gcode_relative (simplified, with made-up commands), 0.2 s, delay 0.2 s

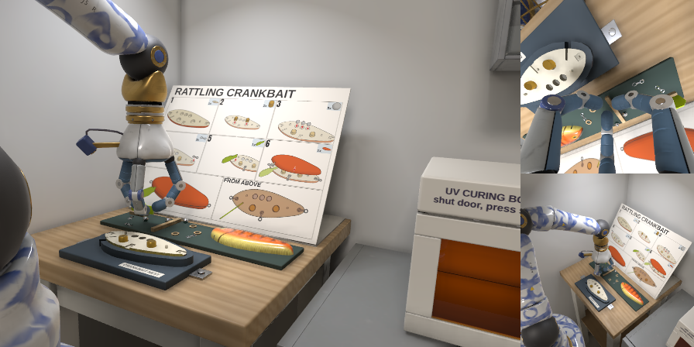R 450 -120 44, -1 0 -100, 97 -25 -1, 15, tips 0 -16 133, 14 8 132, -14 8 133. Camera -202 -135 229, 95 -26 -18, -26 -97 4

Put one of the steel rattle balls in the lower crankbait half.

G91 G1 X12.5 Y0.6 Z-9.4 A0.5 B0.3 C-0.2 S15.3
